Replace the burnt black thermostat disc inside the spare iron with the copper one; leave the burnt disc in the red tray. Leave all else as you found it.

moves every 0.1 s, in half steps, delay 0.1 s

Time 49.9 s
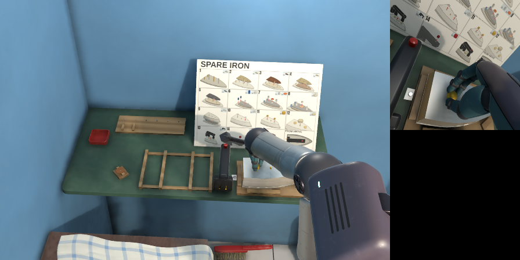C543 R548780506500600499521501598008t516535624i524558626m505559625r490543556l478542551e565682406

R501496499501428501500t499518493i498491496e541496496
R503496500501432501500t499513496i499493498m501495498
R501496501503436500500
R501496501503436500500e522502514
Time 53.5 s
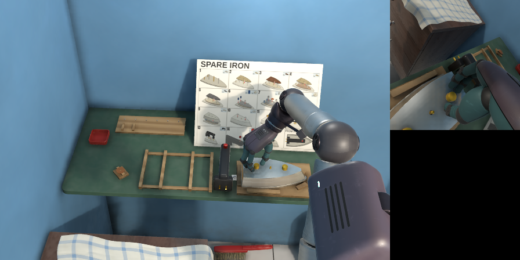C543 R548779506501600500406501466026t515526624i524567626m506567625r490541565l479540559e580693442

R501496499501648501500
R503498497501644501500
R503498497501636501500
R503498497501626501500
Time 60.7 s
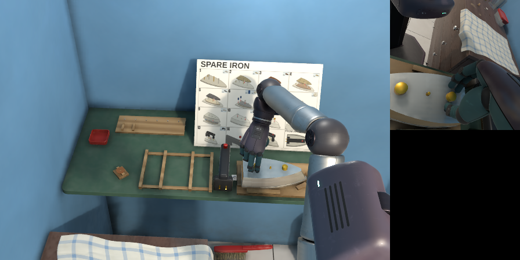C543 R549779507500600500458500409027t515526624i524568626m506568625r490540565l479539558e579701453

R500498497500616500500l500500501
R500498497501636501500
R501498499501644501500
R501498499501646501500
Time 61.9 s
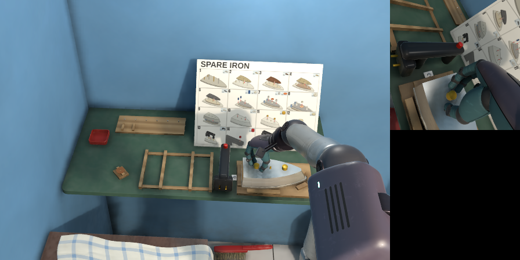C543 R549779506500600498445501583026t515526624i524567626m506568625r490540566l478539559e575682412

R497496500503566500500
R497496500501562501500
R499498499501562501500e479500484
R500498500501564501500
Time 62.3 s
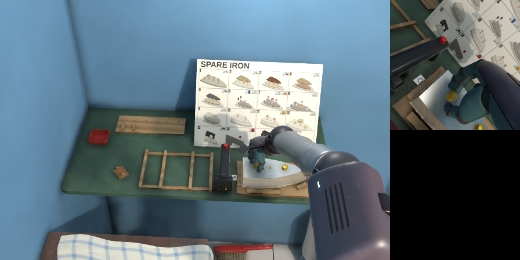C543 R549779506500600499479501598026t515526624i524567626m506568625r490540566l478539559e572682406

R500498500501564501500
R499498501501566499500
R500496503501578499500e458504511
R501498501501596499500
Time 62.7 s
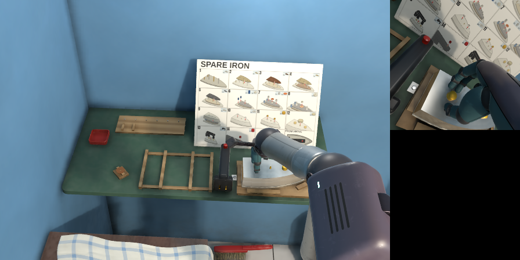C543 R548779506500600499514501599026t515526624i524567626m506568625r490540566l478539559e569682405

R501498501501614499500
R501498501501630499500
R501498501501640499500
R500500500501644499500
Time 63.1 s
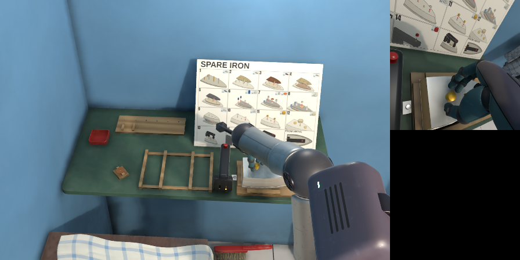C543 R549779507500600500577500564026t515526624i524567626m506568625r490540566l478539559e553685412

R501500499500646500500
R500502497500646500500
R500502497499648501500t500504500i500494500m500495500
R500502497499648501500
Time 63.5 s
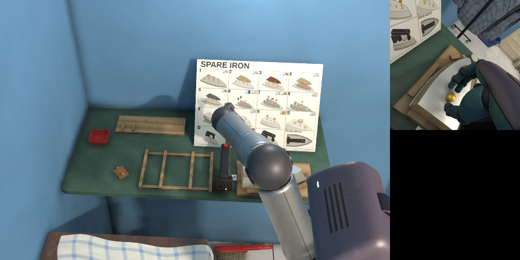C543 R549778507501600501599499488025t515527624i524566626m506567625r490540566l478539559e537695426

R499502499499630501500t500504500i500493500m500495500
R500502500497586503500t500504500i499493500m500495500
R501502499497542503500t500504500i500493500m500495500
R501502499497512503500t500504500i500497499m500495500
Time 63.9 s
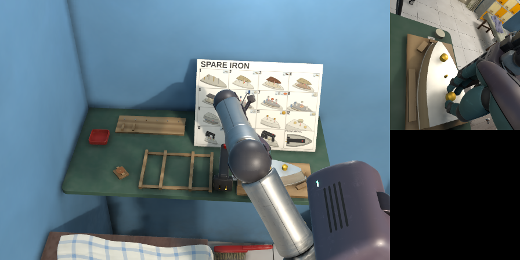C543 R548778507501600501578499438014t515531624i524559626m506561626r490540566l478539559e532702436

R501502499499500501500t500499500i500499499m500494500
Rt500503499i499496499m500499499
R500500500501478501500t501508498i498492498m500497498r500500499l501500499
R500500500501438501500t501513496i498490497m500496497r500500497l501500497
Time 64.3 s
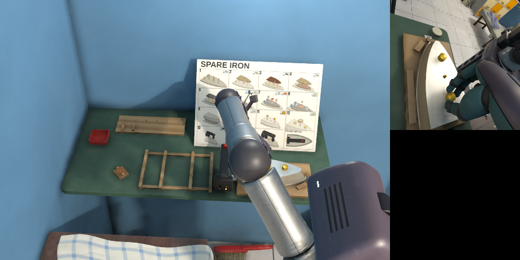C543 R549779506501600500577499437012t515531624i524558626m506558626r490540566l478539559e532703438

R500498500500394500500t501513496m500495497
R501498499500366500500t501513496m500494497r500500497e549432409
R501498499500354500500t501514496i498491497m499493497r500500497l501500498
R501498499500350500500l501500498
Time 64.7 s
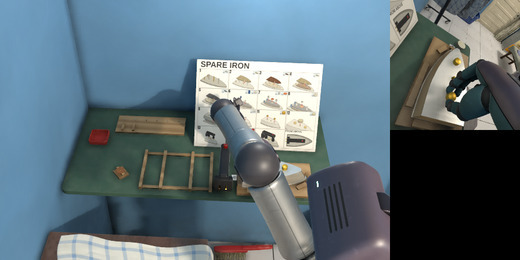C543 R549779507500600500599500486010t515533624i524556626m507558625r490540562l479539557e535697428

R499498499500350500500m500494498r500500497l500500498
R499498499501348499500m500495498r500500497l500500498
R500498497501354499500
R500498497501364499500r500501498l500501498
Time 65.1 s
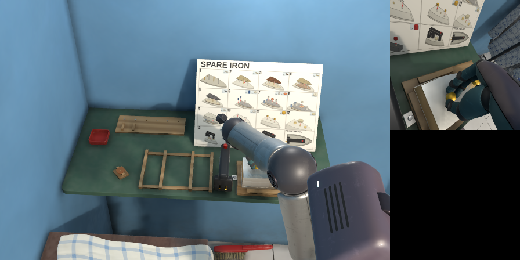C543 R549779507500600499570501572009t515533624i525556626m506558625r490540559l479539554e555684411

R500500497500376500500
R500498497501394501500
R501498499503412500500m500494497r500501499l500501499
R501498499503426500500e541498491
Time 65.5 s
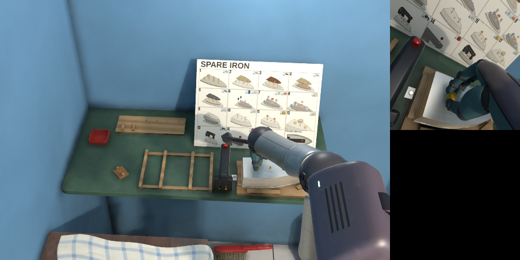C543 R548779506500600498520502598009t515534624i525556626m506558625r490541558l479540552e565682406

R501498499503434500500
R504498498501436501500m500493497r499501499l500501499
R503498500501434501500t501511496m500494497e523500510
R503498500500434500500t501510497i498492497r499501499
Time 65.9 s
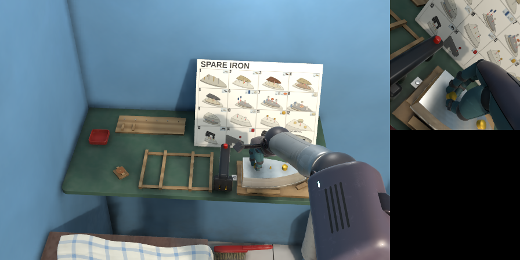C543 R548779506500600499482501598009t515534624i525556626m506558625r490542557l478542551e571682406

R503498500500432500500t501511497i497491497r500501499
R501498499501432501500t501513496e523502531
R501498499501420501500t500513496
R503498500501402501500
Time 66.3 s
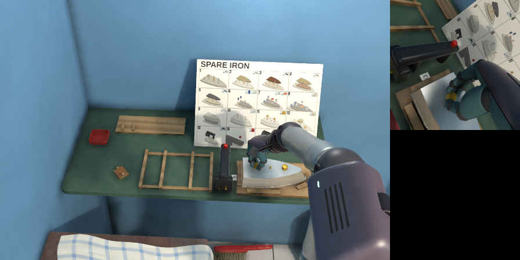C543 R548779506501600499447501585009t515533624i524556626m506558625r490543556l478542551e573682409

R503498500501384501500
R503498500500368503500
R503498500499358501500
R503498500499352501500
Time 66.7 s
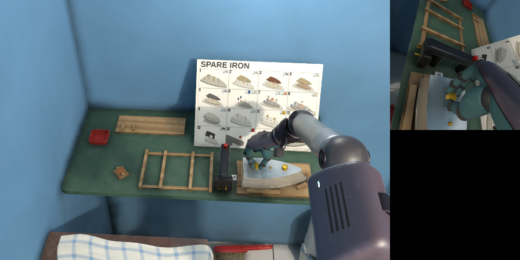C543 R548779506501600500407501537009t515533624i524556626m506558625r490543556l478542551e578684420

R503498500499350501500
R503498500499350501500
R503500500499350499500
R501500499499350499500
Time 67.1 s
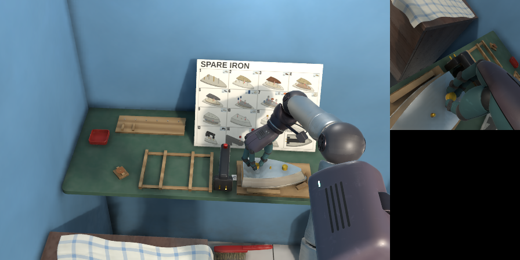C543 R548779506499600501410500456009t515533624i524556626m506558625r490543556l478542551e583692439

R501500499499364499500t500509498i499494498m500496499
R500498500499404499500t500502500i500499500m500499500
R500498500499446499500t500498500i500502500m500502500
Rt499497500i499504500m500504500
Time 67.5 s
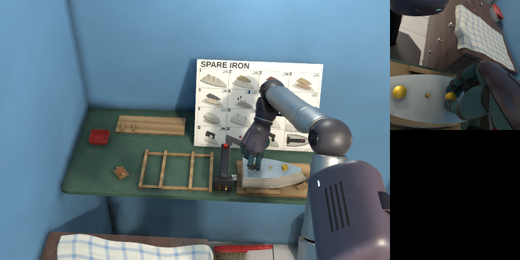C543 R548779507499600500458500409011t516532625i525557627m506558625r490543556l478542551e581700452

R501500499500492497500t499494499i499508499m500507499r500500501l500500501
Rt499493500i500512499m500509500r500498504l500498504
Rt500497500i500510499m500506501r500499504l500499503
Ri500504499r500498507l501498505
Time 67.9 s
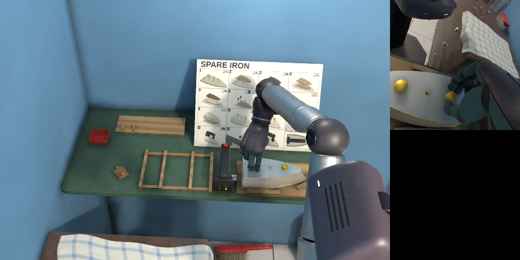C543 R548779507499600500464500407026t515526624i524567626m506566625r490542558l478541553e580701454

Rt500501500i500499500l500500503
Rr500500504l500500503
Ri500498500r500500502l500500502
Rr500500502
R501498496
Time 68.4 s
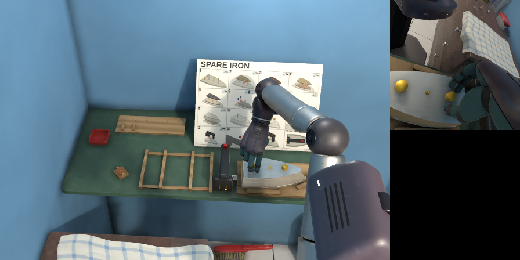C543 R548779507500600500464500407026t515526624i524568625m506568626r490540565l478540558e580701454

Rl501500501
Rr500500501
R501500499
Rl500499501
hold
R501498499500510500500
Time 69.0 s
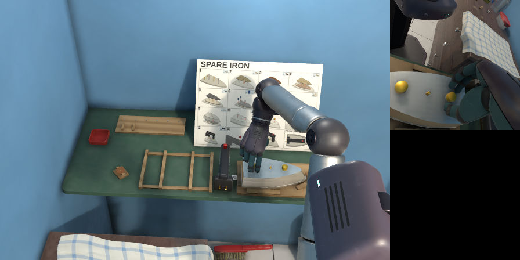C543 R549779506500600500464500407026t515526624i524567625m506568626r490540566l479539559e580701454

R501498499500526500500
R501498499500560500500
R500498500500596500500
R501498499500624500500
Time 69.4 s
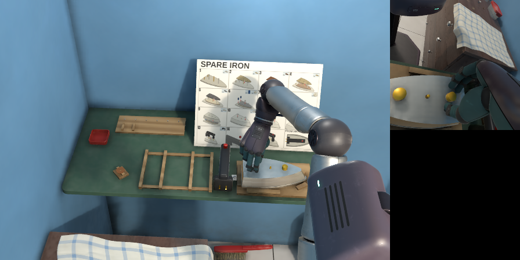C543 R548779506500600500447500415026t515526624i524567625m506568626r490540566l478539560e581700452

R501498499500640500500
R501498499500646500500
R501498499501648501500
R501498499501646501500
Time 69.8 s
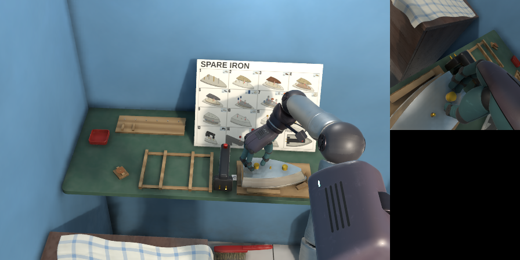C543 R548779507501600499403501476026t515526624i524567625m506568626r490540566l478539560e583692440

R504498498501646501500
R504498498501640501500
R503498497503632500500
R503498497503620500500
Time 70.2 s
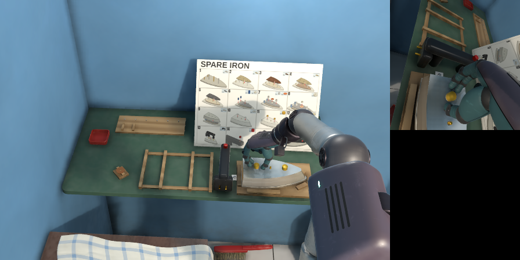C543 R549779507501600499415501553026t515526624i524567625m506568626r490540566l478539560e579684421

R500496497503600500500
R499496499503582500500
R497496500503568500500e478496464
R500498500503564500500
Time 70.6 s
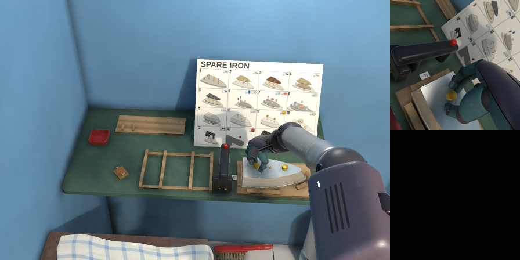C543 R549779506501600499456501590026t515526624i524567625m506568626r490540566l478539560e574682409

R497498500501564501500
R500498500501564501500e478500486
R499498501501564501500
R500498500503564500500
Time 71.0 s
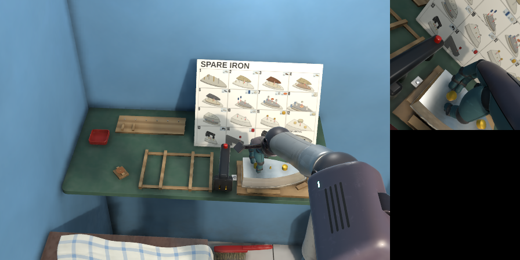C543 R549779506500600499490501599026t515526624i524567625m506568626r490540566l478539560e571682406

R500498500501568499500
R501496501501584499500e458504514
R503498503501600499500
R500498503503620500500
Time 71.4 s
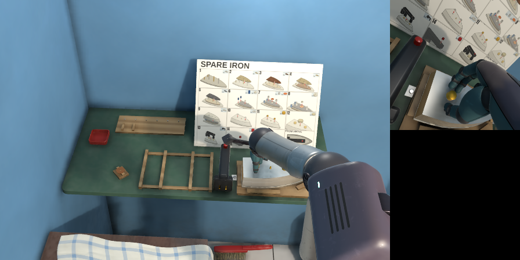C543 R549779506500600499530501595026t515526624i524567625m506568626r490540566l478539560e567682406

R501498501503632500500
R501498501501642499500
R501500499500646500500
R500500497500648500500
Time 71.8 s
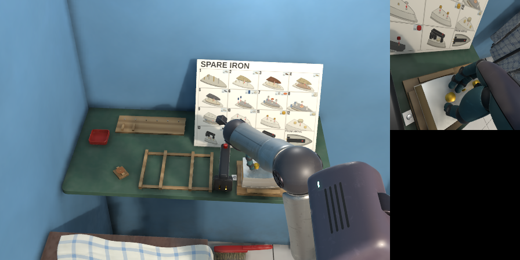C543 R549778507500600500586500551026t515526624i524567625m506568626r490540566l478539560e553685414

R500502497500646500500t500501500m500498499
R500502497499646501500t500505500i500496500m500494499
R499502499499646501500
R499502499497618503500t500505500i500496500m500495500
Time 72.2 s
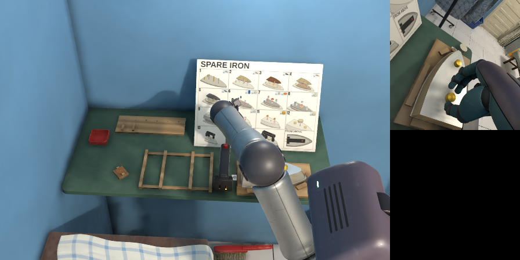C543 R549778506501600501596499472021t515529624i524566625m506564625r490540566l478539560e537695427

R500502500497572503500t500504500i500496500m500496500
Rt500505500i500496500m500496500
R503502500499508501500t500499500i500496500m500496500
R501500499499498501500i500495500m500495500
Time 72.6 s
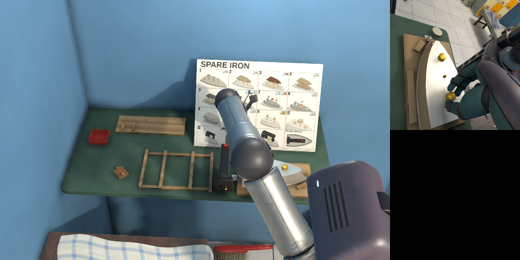C543 R548778506501600500577500436013t515532625i524561625m506559625r490540566l478539560e533702438

Ri500495500m500501500
R501500499500466503500i500497500
R500500500501424501500t501508498i499499499m500497498r500500499
R500500500500384500500t501512497i499496498m500494498r500500497l501500497
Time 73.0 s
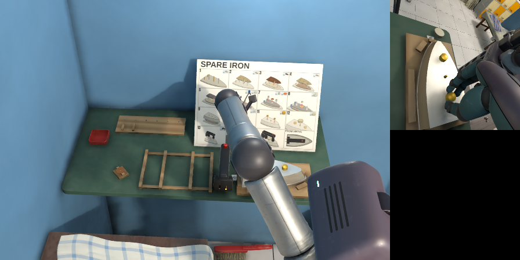C543 R549779506500600500582500443014t515530625i524558626m506559625r490540566l478539560e533702437

R501498499500362500500t501513497i499495498m500493498
R501498499500352500500t500513497i499494498r500500497
R501496499500350500500t500514495i498493497m500493497r500500497l501501497
R499498499501350499500r500500497
